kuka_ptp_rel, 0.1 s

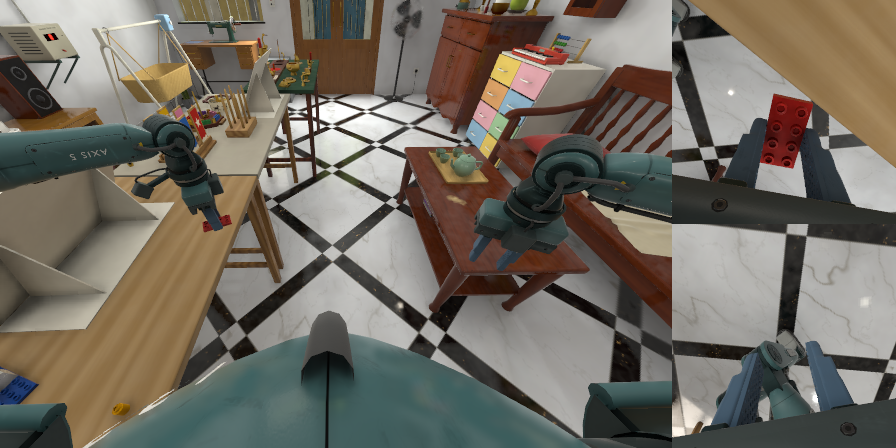R joints 102 75 -104 125 -88 87 -104, 358 -308 145, 0 0 -100, -45 -89 0, 39. L joints 100 50 -109 92 -84 79 -25, 501 280 125, 0 0 -100, 90 43 0, 31. Torso joints 320. Base. Head -1 46. Camera 109 -2 509, 69 -2 -72, -3 -100 0

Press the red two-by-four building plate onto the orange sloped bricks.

R: PTP_REL {A1 -0.05, A2 -0.12, A3 -0.02, A4 -0.15, A5 0.01, A6 -0.03, A7 -0.03}
L: PTP_REL {A1 -0.08, A2 -0.10, A3 -0.01, A4 -0.21, A5 0.04, A6 -0.02, A7 -0.11}
L: GRIP(0.1)
SET_base({forward -28.1, left -2.6, turn_left -1.28})
